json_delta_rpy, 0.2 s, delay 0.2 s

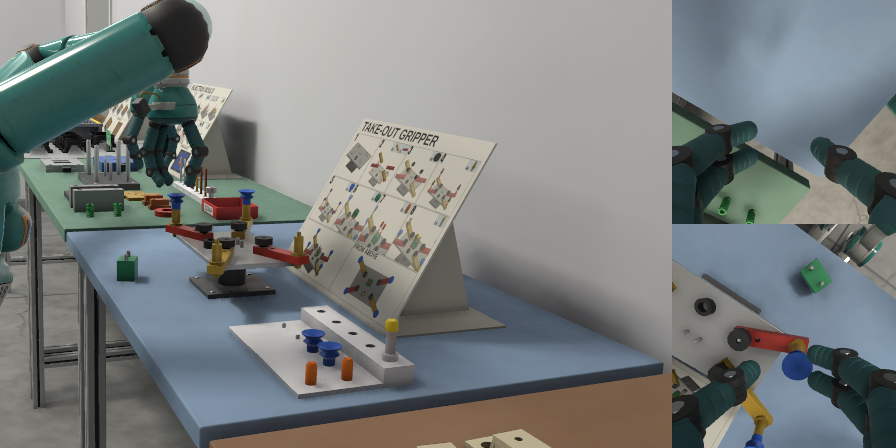R 410 46 1014, 6 -6 -100, -69 72 -8, 37, tips 0 -28 146, 12 26 147, -12 26 147. L 391 335 1005, 0 0 -100, -78 -63 0, 41, tips 0 30 145, 12 -29 146, -12 -29 146. Base. Camera 250 -1367 1217, 29 94 -19, 96 -29 5

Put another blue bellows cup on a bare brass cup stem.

{"right": {"position": {"x": 19.6, "y": -42.7, "z": -4.8}, "rotation": {"roll": 0.4, "pitch": 0.3, "yaw": 0.0}}}
